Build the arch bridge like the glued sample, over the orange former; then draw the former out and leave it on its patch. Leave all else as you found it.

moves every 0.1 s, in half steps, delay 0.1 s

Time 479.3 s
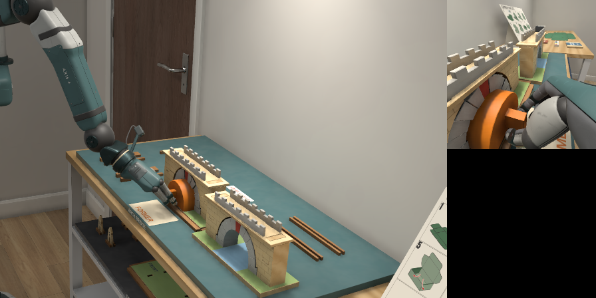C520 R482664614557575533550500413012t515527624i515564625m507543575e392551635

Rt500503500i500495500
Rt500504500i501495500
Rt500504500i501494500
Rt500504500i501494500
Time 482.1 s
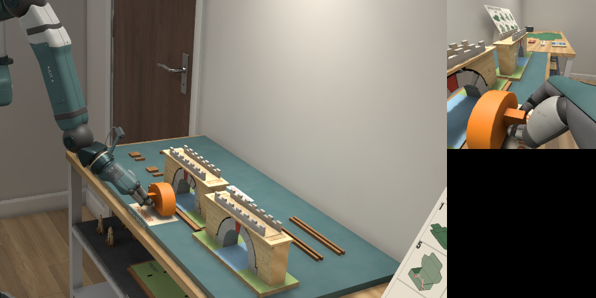C520 R468664607559575529544500410002t515533624i516555625m507545563e389546630

R493514495
R498512498t503525490i505475488
Rt501509498i502491497
Rt500499500i500501500
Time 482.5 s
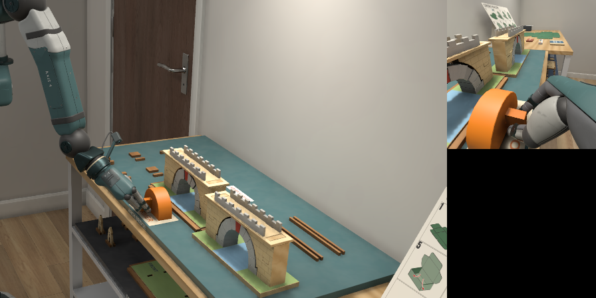C520 R467667606560575529543500410002t515533624i516555625m507545563e389548629

Rt500497500i500503500
Rt500495500i499504500
Rt500485500i499517499m500499505
Rt500487500i499517499m500499504
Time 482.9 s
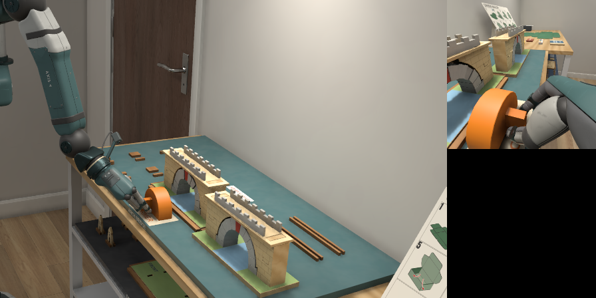C520 R467667606560575529543500410008t515529624i516559626m507545563e389549629

Rt500494500i499512499m500499508
Ri500503500m500499507
Rm499500506
Rm499500504
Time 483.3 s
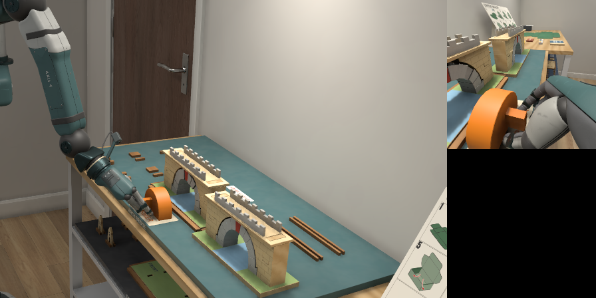C520 R467667606560575529543500410023t515520624i515573625m507543571e389549629

hold
hold
R489488494500502500500
R478472490500504500500
R471452487500506498500
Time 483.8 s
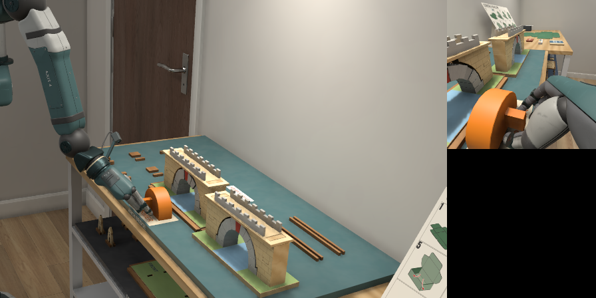C520 R466666606560575528543500410022t515521624i515573625m506543574e389548629

R473436487501506496500t500494500i500507500
R491428496501504496500t500482500i500518500
R509428504501500494500t501473500i500526500
R516440507501500494500t500474499i500523499
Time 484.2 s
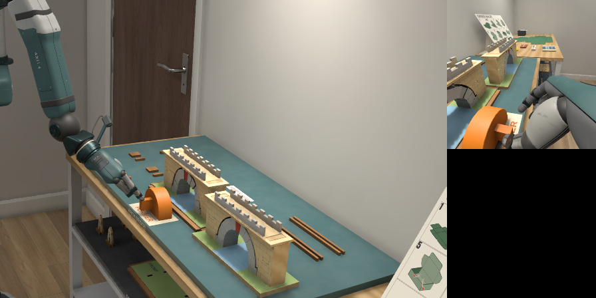C520 R461653604563573527540500408031t515515624i515579625m506543574e383536629

R513456506501500496500t500482498i500517498
R509476504
hold
hold
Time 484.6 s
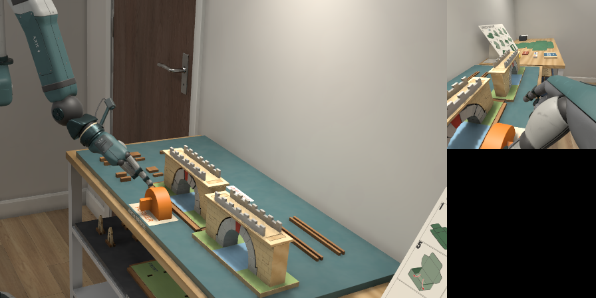C520 R464643605565571527540499408070t515489623i515605624m506543574e380530632

hold
R495490519497494507500
R492478544495486515500t500506502i500495502
R486472572490476522500
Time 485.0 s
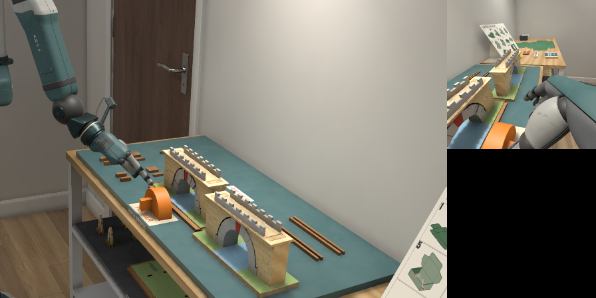C520 R464643606563572528542499409071t515488623i515606624m506543574e380529633

R484474590489468528500
R482476601489464530500t500504501i500495501
R482478605487462531500t500514502i500486503m500500498
R483478607487460531500t500504501i500494501m501500500
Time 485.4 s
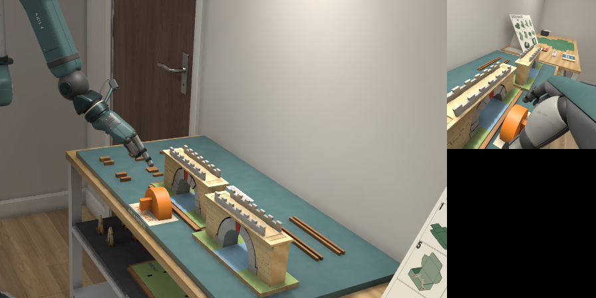C520 R460638624541585533560502420063t515494625i515600625m506543574e374519642

R483478607489458530500t500516502i500483502m501500498
R483480609489456528500t500498500i500501500m500500501
R483480611488454526500t500509501i500491501m500500498
R483480611488454526500t500488497i500513497m500500502
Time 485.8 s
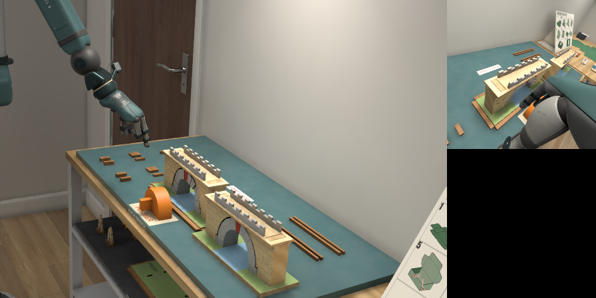C520 R454634646511594532581511442044t515506627i515586628m507543573e370513652

R483482611488452526500
R484482613488450526500
R482482613488450526500t500495499i500505499
R480482615488450524500
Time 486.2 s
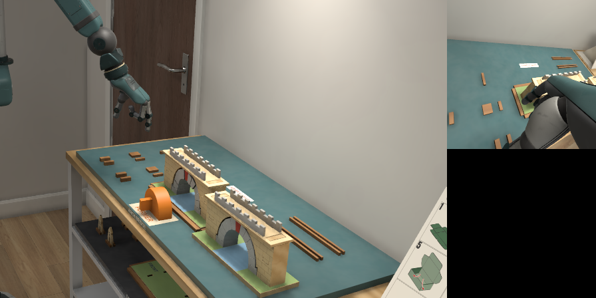C520 R449630669482596522593524472059t515496625i515598625m507543574e368511661

R478482616488448524500
R478484616488448524500
R478484614488448523500
R479486609490450522500
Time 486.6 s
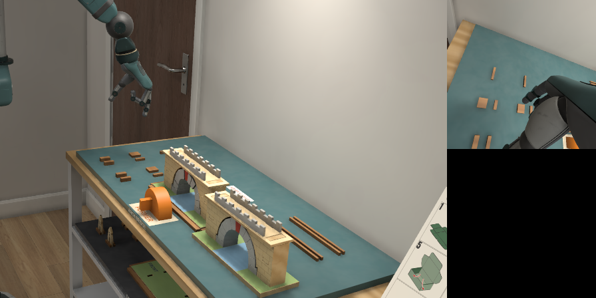C520 R444626692460592502591540505062t515494625i515599625m507543575e370513671

R481486597491456520500
R486492559494474511500
hold
R498500500500498500500
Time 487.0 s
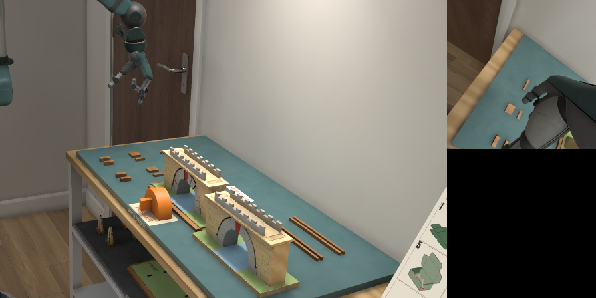C520 R440623709451585483580552528062t515494625i515599625m507543575e372518681

R500500498500500500500
hold
Rt500499500i501501500m499500504
Rt500497500i503503500m499504521
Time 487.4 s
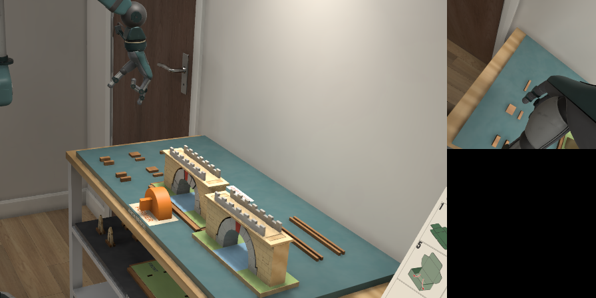C520 R440623710450585482579553529062t515494625i515599625m507543575e372518681

Rt500495499i505505499m498525542
Rt500495498i505505499m498549544
Rm499558530
hold
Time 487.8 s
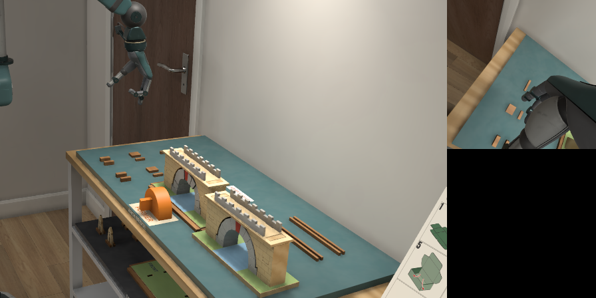C520 R440623710450585482580553529077t515490624i520602625m504563615e372518681

Rm500521501
Rt500499500m500508499
B499500501
B499500511
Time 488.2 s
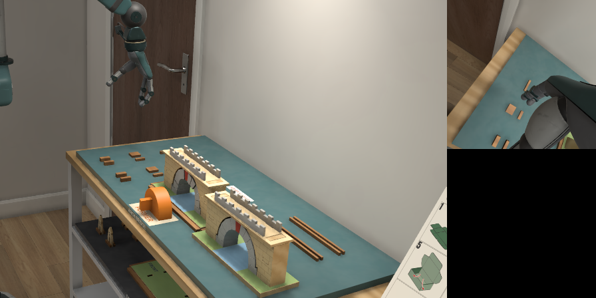C520 R440623710450585482580553529096t515488623i521604625m504605625e372518681

B500500529
R499500504 B500500545
B500500552
B500500548
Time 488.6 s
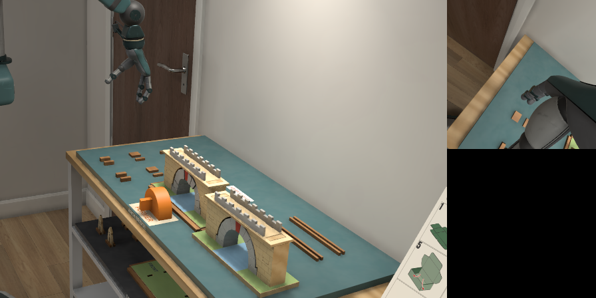C520 R436623720452585478577553535096t515488623i521604625m504607625e372518686

B500500534
B501500515
R501500496 B504500502
B511500498
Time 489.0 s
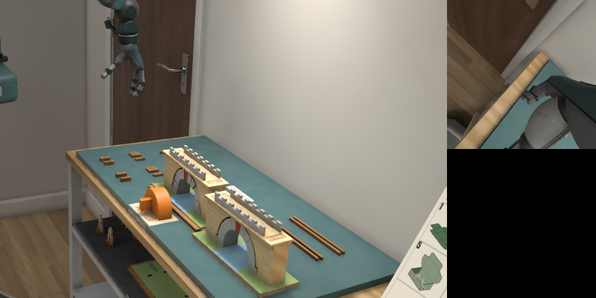C520 R431623734454585473573553543096t515488623i521604625m504607625e370518693

B520500498
B529500499
B537500500
B543500500
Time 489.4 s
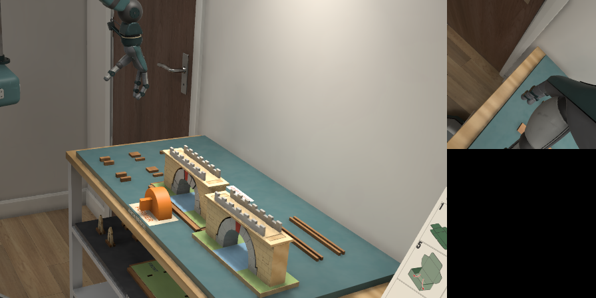C520 R435623726454585473573553543096t515488623i521604625m504607625e374518685

B549500501
B555500501
B560500501
B564500500
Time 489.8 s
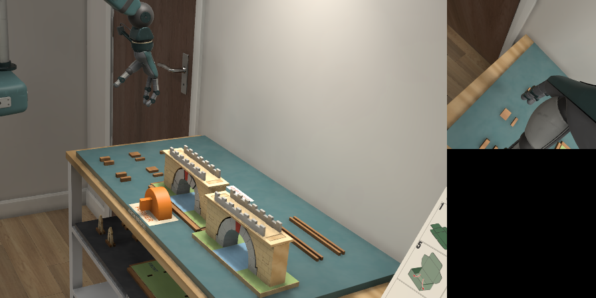C520 R446623708454585473573553543096t515488623i521604625m504607625e385518667

B567500500
B569500500
B570500500
B570500501
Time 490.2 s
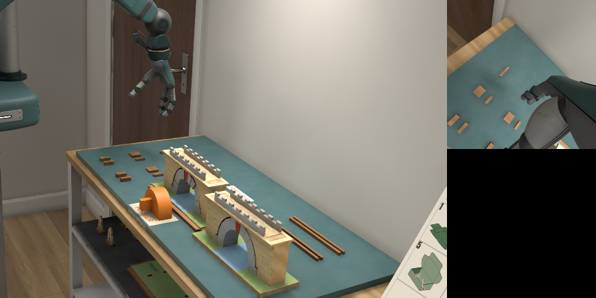C520 R461623683454585473573553543096t515488623i521604625m504607625e400518642

B569500501
B567500500
B564500500
B559500500
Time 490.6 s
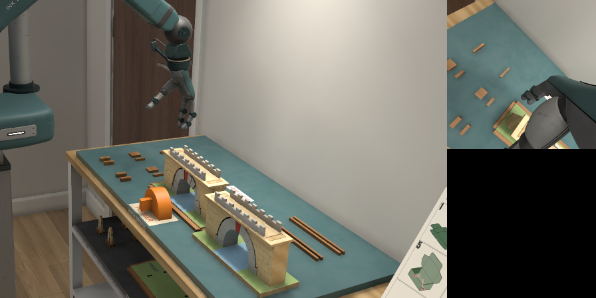C520 R476623657454585473573553543096t515488623i521604625m504607625e415518616

B554500501
B549500500
B543500500
B535500500
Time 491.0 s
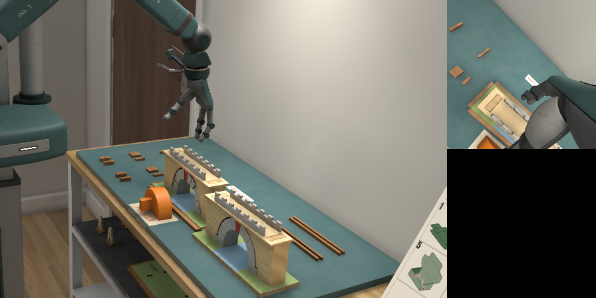C520 R488623636454585473573553543096t515488623i521604625m504607625e428518596

B527500500
B519500500
B511500500
hold
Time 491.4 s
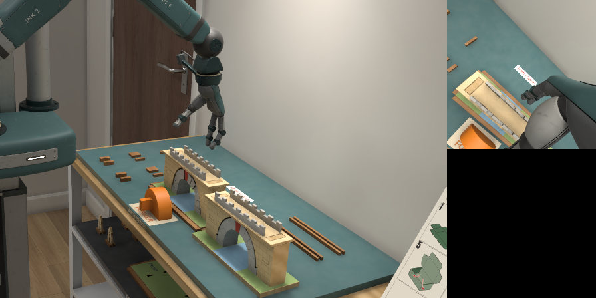C520 R495623625454585473573553543096t515488623i521604625m504607625e434518585

hold
hold
hold
hold
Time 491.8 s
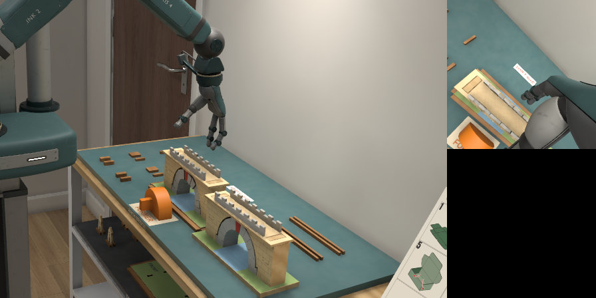C520 R495623625454585473573553543096t515488623i521604625m504607625e434518584

hold
hold
hold
hold
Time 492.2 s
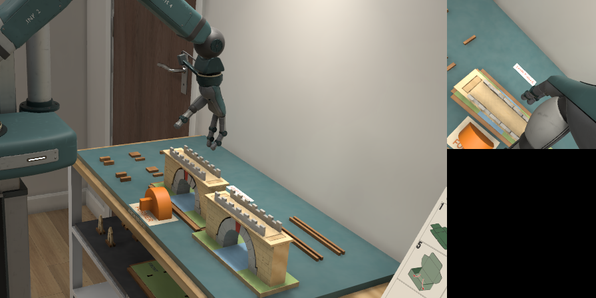C520 R495623624454585473573553543096t515488623i521604625m504607625e434518584

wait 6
R485510521
R473522541t500507501i500495500m500495500
R470526546500502500500
R473524541t500506501m500494500
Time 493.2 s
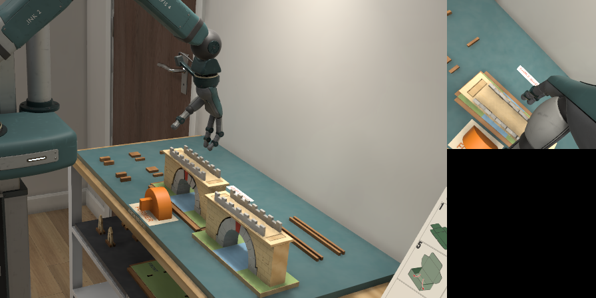C520 R492625629454585473573553543096t515489623i521603625m504606625e434519586

R482524526t500505501i500503499m500499500
R490524514500500500500t500500501i500503498m500497500
R497516505m500498500
hold
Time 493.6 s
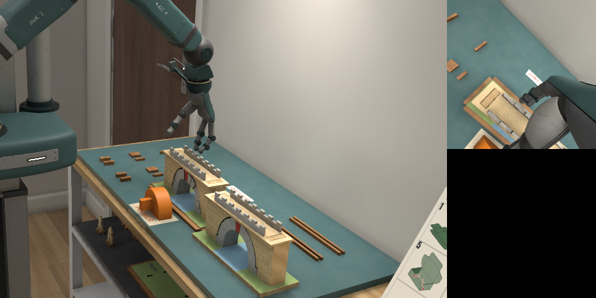C520 R489630635454585474573553543088t515496624i521596627m504601625e434521590

Ri501504498
hold
R498502500
R498516500i500504498
R500534500i500504498
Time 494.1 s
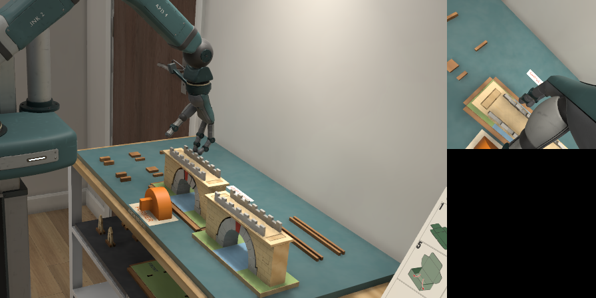C520 R488632635454585474573553543088t515494625i521595627m504599625e434521590

R500550500i500504498
R500558500i500505498
R498552500i500505498
R500540500i500505498
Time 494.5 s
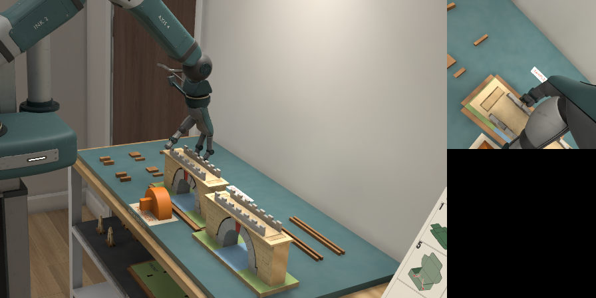C520 R488641635453584474573553543088t515494625i521595627m504599625e437526593

R500528498i500504498
R500520498i500504498
hold
hold
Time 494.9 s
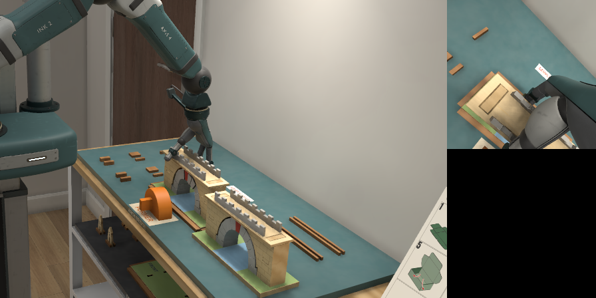C520 R488648635454585474573553543088t515494625i521595627m504599625e440530594

hold
Rt500501499
Rt500494498i501511497m500507500
Rt500492498
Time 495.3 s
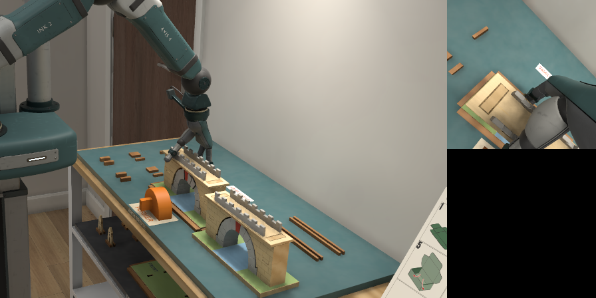C520 R488649635454585474573553543088t515494625i521595627m504599625e440530594

Rt500493498
Rt500498500
hold
hold
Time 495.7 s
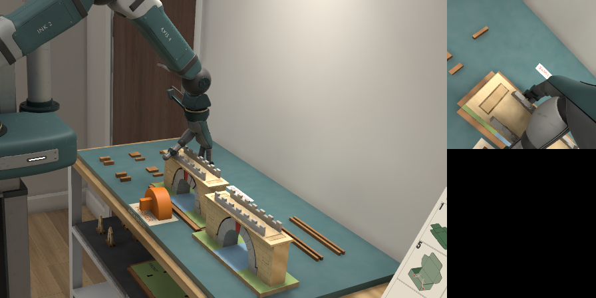C520 R488649635454585474573553543096t515487623i521606624m504606625e440530594

hold
R496498499
R491498496
R491496496
R491496496498500502500
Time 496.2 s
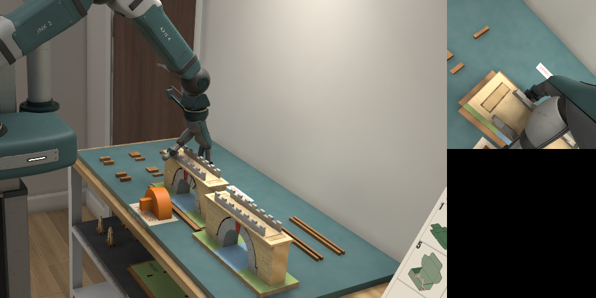C520 R487648635454585474573553543096t515488623i521606624m504606625e439529594

R493498495
R493498497
R493498497
R493500497
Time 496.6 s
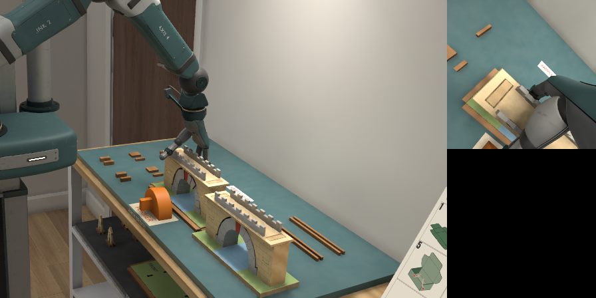C520 R486648634453584473572554543096t515488623i521606624m504606625e439528594

R495500497
R497500496
R504500497
R512498498500502500500
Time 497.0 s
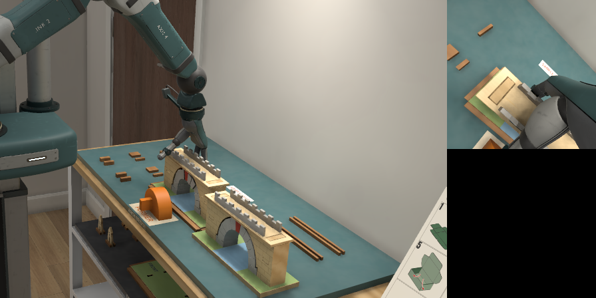C520 R485648633453584473572554543096t515488623i522606624m504606625e438528594

R518498489
R524498473
R530496452
R536494439500500498500
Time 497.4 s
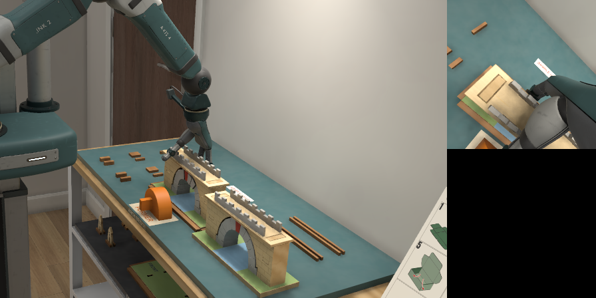C520 R488648631453584473573554542096t515488623i522606624m504606625e440528592

R534494441
R530496450
R524496461498498500500
R517498469
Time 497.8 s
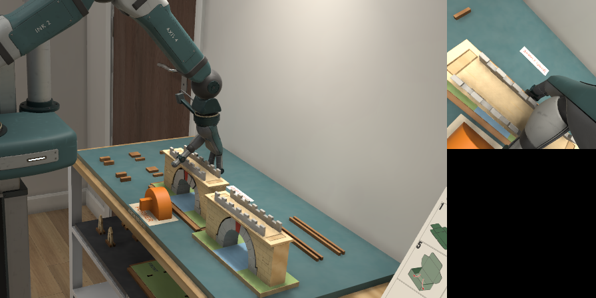C520 R496647618453584473573554542096t515488623i522606624m504606625e443527586

R512498476
R507498482
R500498490
R495500495
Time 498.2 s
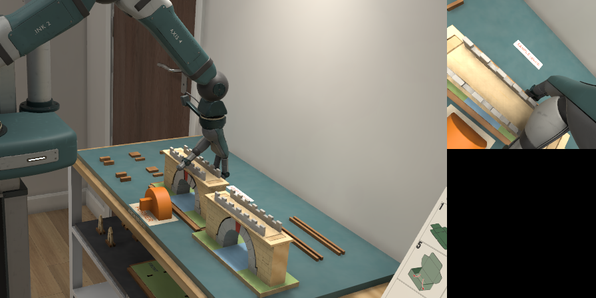C520 R499646613453584472573554542096t515488623i522606624m504606625e444528583

R493500497
R493500497
R495500497
hold
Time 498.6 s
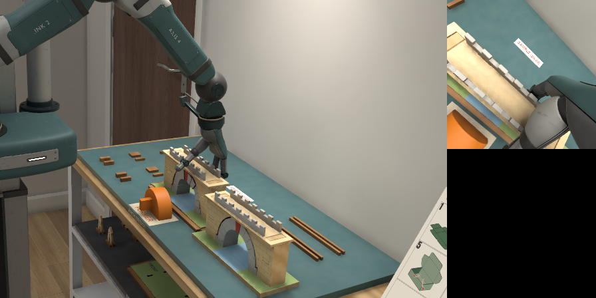C520 R497646612453584472573554542096t515488623i522606624m504606625e444527583

R504498501
R509494506
R509482506
R507466505
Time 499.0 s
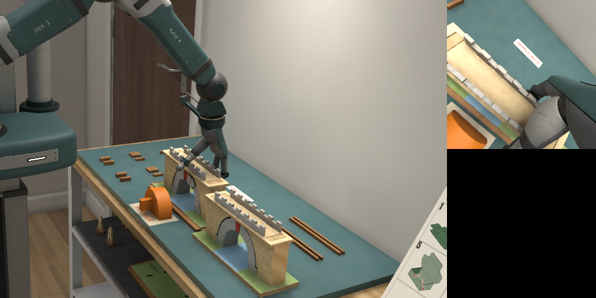C520 R498646612453584472573554542096t515488623i522606624m504606625e444527583

R504444501
R502432500
R500434500
R500446500
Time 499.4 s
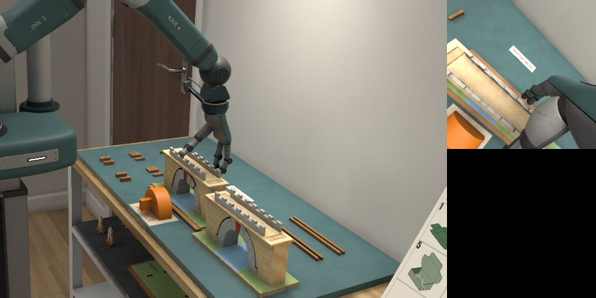C520 R499635613453584472573554542096t515488623i522606624m504606625e441522581

R500468500
hold
hold
hold
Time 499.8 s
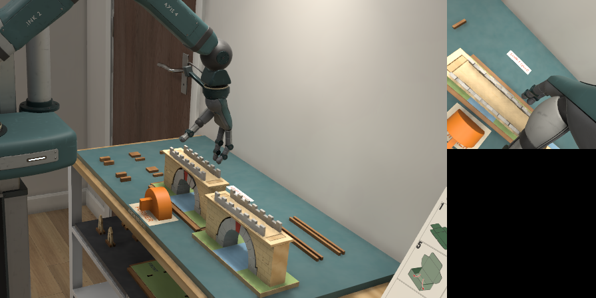C520 R499627613453584472573554542096t515488623i522606624m504606625e438519580

R500500500
R500496500
R500484500
R501470494502504498500
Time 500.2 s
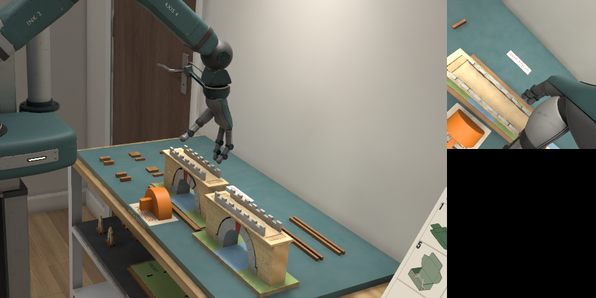C520 R500627613453584472573554542096t515488623i522606624m504606625e438519580

R507470462505518493500
R516478428508536486500t500507501i500495501m500493500
R522490407511546482500t500514501i500488501m500487500
R522502398513550481500i500487501m500487500
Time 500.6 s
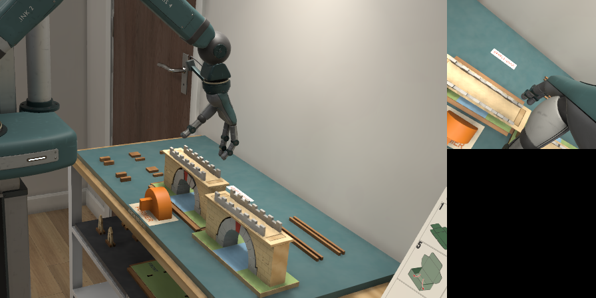C520 R502621603456588485583547530096t515490623i521603625m504603625e434514574

R522508396513552479500t500511501i500488500m500487500
R524510394513552479500i500488500m500488500
R521512393514552477500t500505499i500495500m500498500
R522512395514552477500t500499499i500495500m500498500
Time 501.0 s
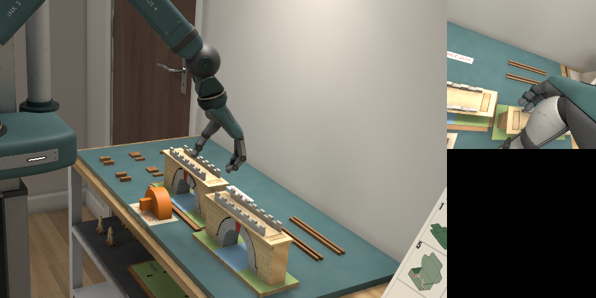C520 R507623582469594509595532498067t515505626i521587625m504587625e430508563

R520512395514550477500t500497499i500497500m500496500
R519512393514550477500t500502499m500495500
R519512393514548477500t500501500m500499500
R519514393514546475500t501516499i499489499m500496499
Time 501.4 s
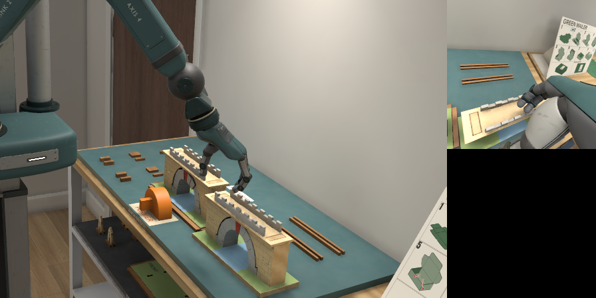C520 R512626564489596526593519468065t515504625i521583625m504584625e429507554

R518514395513546473500t500504500i500499500m500499500
R518516395513544473500
R518520397513542473500t500498500
R516526400513542473500
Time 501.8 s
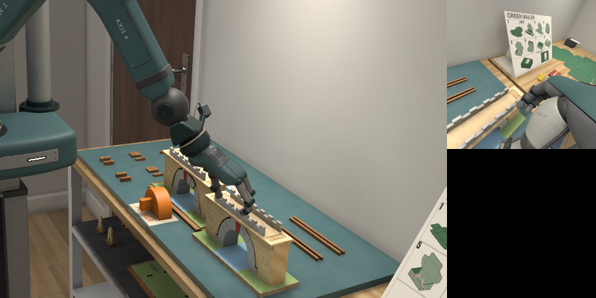C520 R517628542518592535579508439054t515512625i521580625m504582625e431508546

R514540406515540473500
R512556419513536471500
R509576437513530471500
R505586459513524473500
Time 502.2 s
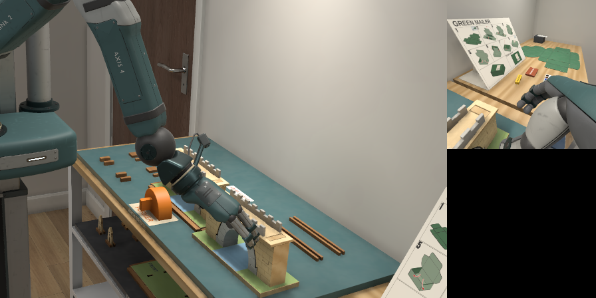C520 R522638522550579535556501417056t515511625i521582625m504583625e439517537

R500558480507514482500
hold
R498502498
R498500498500500500500
